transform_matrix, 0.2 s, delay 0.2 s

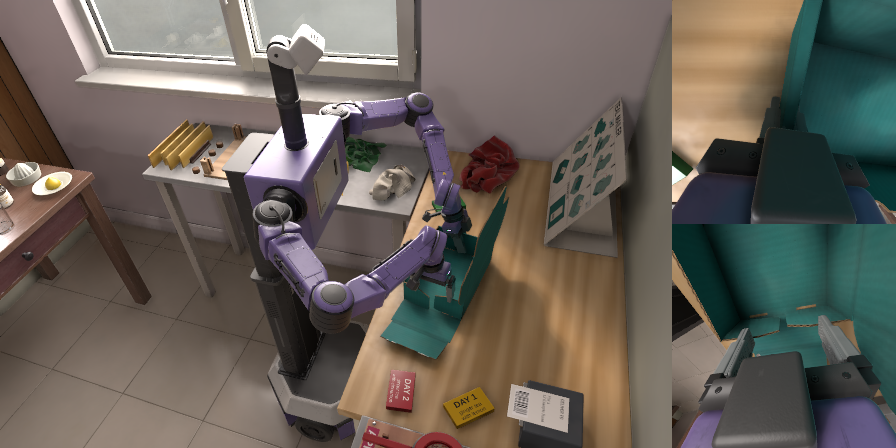R 455 -123 92, 4 10 -99, 98 -21 2, 93. L 506 135 27, 29 -6 -96, -22 -98 0, 14. Base. Camera 611 -1069 1219, -31 68 -66, 94 32 -11
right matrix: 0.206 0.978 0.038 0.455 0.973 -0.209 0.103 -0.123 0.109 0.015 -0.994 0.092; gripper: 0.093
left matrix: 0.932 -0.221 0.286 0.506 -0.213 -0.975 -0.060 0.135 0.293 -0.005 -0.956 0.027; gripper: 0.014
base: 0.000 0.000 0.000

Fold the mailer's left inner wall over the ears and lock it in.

right matrix: 0.208 0.978 0.021 0.457 0.973 -0.209 0.100 -0.125 0.102 -0.001 -0.995 0.081; gripper: 0.094
left matrix: 0.933 -0.221 0.283 0.507 -0.210 -0.975 -0.068 0.133 0.291 0.004 -0.957 0.008; gripper: 0.010
